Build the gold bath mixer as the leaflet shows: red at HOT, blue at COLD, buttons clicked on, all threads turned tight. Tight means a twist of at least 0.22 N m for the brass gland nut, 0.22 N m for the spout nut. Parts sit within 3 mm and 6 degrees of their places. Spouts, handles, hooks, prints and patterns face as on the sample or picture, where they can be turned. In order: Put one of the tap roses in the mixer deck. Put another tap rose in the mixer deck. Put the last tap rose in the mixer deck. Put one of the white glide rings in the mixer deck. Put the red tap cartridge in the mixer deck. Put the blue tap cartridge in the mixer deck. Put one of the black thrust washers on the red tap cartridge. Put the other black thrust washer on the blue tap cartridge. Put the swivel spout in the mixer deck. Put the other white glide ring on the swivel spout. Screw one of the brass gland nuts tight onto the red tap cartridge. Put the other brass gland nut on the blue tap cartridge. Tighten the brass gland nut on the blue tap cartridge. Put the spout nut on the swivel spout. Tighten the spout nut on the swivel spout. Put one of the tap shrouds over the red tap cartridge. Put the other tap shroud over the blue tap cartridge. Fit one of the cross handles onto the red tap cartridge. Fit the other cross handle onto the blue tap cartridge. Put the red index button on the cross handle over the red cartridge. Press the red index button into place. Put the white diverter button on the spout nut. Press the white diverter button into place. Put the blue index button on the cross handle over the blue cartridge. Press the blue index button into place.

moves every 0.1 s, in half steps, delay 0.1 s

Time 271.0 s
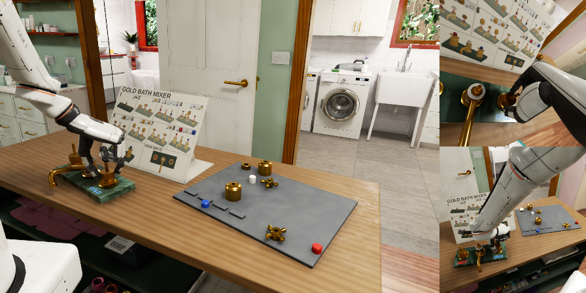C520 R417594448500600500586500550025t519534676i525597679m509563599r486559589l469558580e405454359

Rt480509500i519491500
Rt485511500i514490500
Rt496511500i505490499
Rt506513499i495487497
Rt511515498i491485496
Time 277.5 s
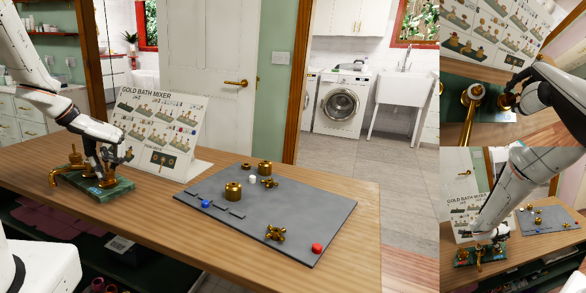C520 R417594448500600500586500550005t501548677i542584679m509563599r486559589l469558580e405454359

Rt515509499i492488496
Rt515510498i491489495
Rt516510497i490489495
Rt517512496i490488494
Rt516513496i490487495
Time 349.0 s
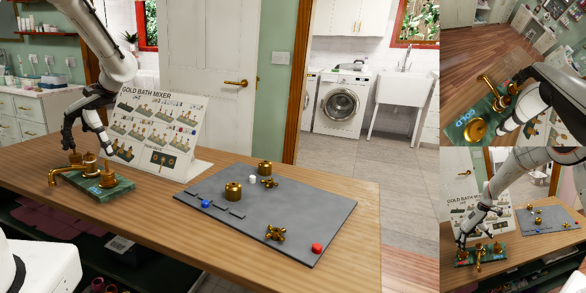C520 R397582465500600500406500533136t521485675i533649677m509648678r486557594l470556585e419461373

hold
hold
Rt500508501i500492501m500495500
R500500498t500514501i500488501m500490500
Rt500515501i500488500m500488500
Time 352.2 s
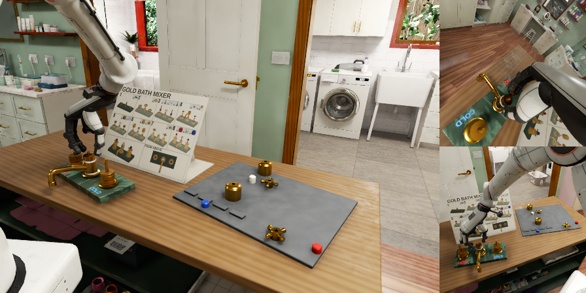C520 R397584465500600500406500533045t521533676i533600678m509600678r486557594l469556584e419462373

R500500498
hold
R500500498
hold
R500500500
R500500500
R500502498
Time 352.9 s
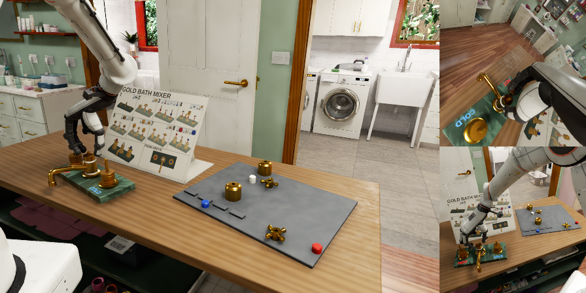C520 R397584465500600500406500533045t521533676i533600678m509600678r486557594l469556584e419462374

hold
hold
R502500498
hold
R500500498
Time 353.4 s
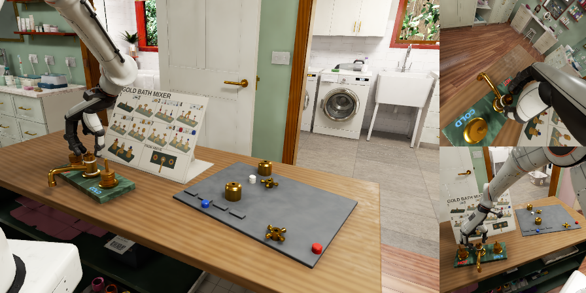C520 R397585465500600500406500533045t521533676i533600678m509600678r486557594l469556584e419463374

hold
R500500498
hold
R500500498
R500500498
hold
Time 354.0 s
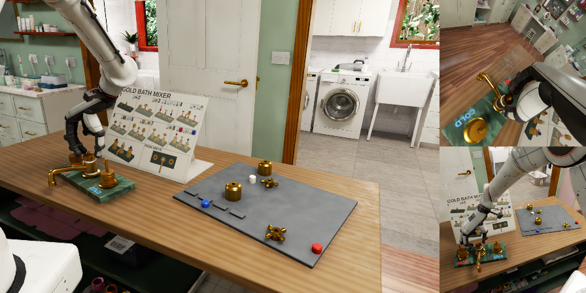C520 R397586465500600500406500533045t521533676i533600678m509600678r486557594l469556584e419463374

hold
R500502498t500501500i500499500m500498500
R500506498t500504500i500496500m500495500
R499506496i500496500
R499504496t500504500i500496500m500495500
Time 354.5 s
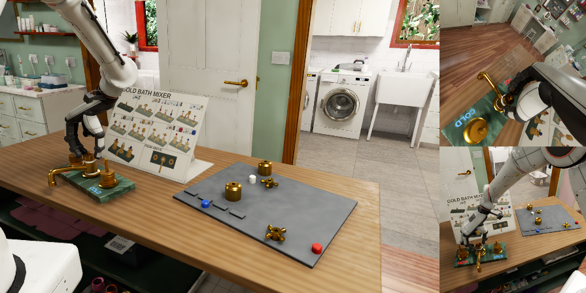C520 R397587465500600500406500533038t521536676i533596678m509596678r486557594l469556584e419463375

R501502496t500503500i500496500m500495500
R500500498t500503500i500496500m500495500
Rt500504500i500496500m500495500
Rt500499500i500496500m500495500
Ri500495500m500495500
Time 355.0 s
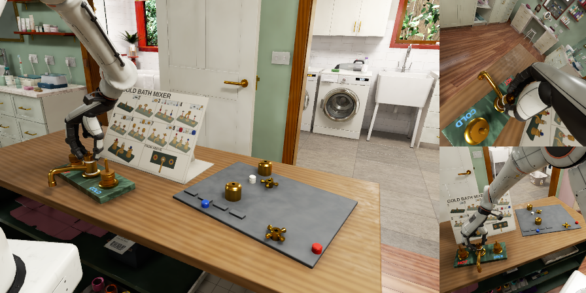C520 R397588465500600500406500533030t522538677i533590678m509589678r486557594l469556584e419463375

Ri500495500m500500499
Rt500507499i500498499m500497498
Rt501522495i499493497m499490496r500501497l501500497
Rt502528492i498489496m499487495r500500496l501501496
Rr500500496
Ri498487496m500488495r500500496l501501496
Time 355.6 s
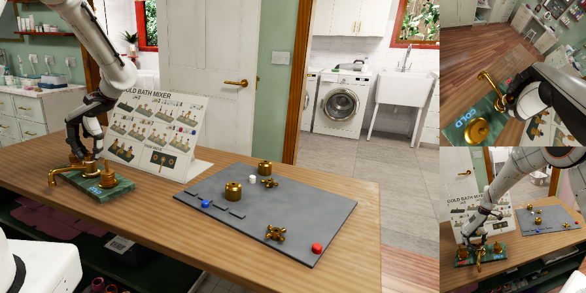C520 R397588465500600500406500533025t522540676i534588678m509586677r486557591l470556581e419463375

Rr500500496
R500498498500502500500r500501496l500501497
R499498496500512500500t502529491i497486496m499486495r500501496l500501497
R499498496500522500500t503533489i497484495m499484494r500501496l500501497
R499498496500526500500t503529491i497486496m499486495r500501496l500501497
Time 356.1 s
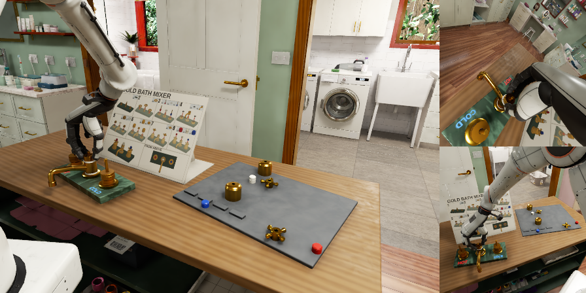C520 R397588464500600500408500539025t520540676i534587678m509586678r486558584l470558576e419462373

R499498496500528500500t505533489i498485495m499484493r499501497l500501497
R499498496500528500500t507536487i497484494m499482492r499501497
R499498496502526500500t508530491i498488496m500485494r499502498l500501498
R498498498502526498500t510529491
R498498498500528498500t511532489i497487495m500483492r500502499
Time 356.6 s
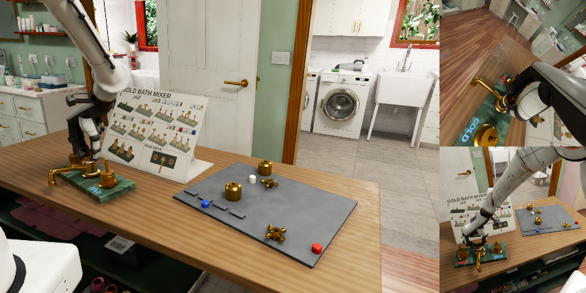C520 R396588464500600500421500561024t516541676i534585677m509587678r485560580l469560572e417458368

R499498496500528500500t512536487i497486494m499481491
R497498495500528500500i497486495
R497498495500522500500
R497498495500514500500t513536487l501500501
R499498496500510500500
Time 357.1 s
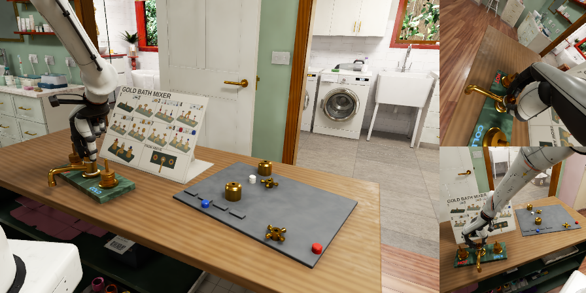C520 R396588464500600500436500577023t516541676i534585677m509588678r486561579l469560572e415456364

R497498497500510500500
R497498497500510500500
R497498495500512500500t514536487m498479490
R497498495500512500500
R497498497500510500500
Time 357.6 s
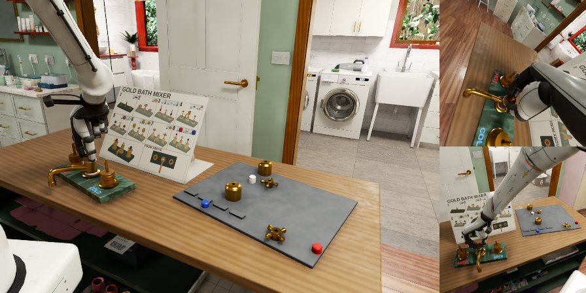C520 R396588464500600500443500582023t517541676i534584677m508588678r486561579l469560572e414455362

R500498498500500500500t515536487
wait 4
Rt512534488m500481491
Rt506517496i498493498m500490497
R498496498t500499500i500501500m500499500
Rm500501500
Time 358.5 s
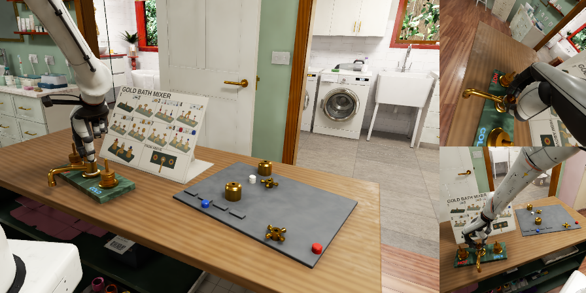C520 R396588464500600500443500582025t519540676i534585678m508588679r486561579l469560572e414455362

R500494498t501499500i500502500m500501500
R501492496t501499500i500502500m500502500
R500490498t501498500i500503500m500503499
R500482498t501493500i500510500m500510499r500499502l500500503
R500470498t501495500i500511500m501510499r500497509l501497506
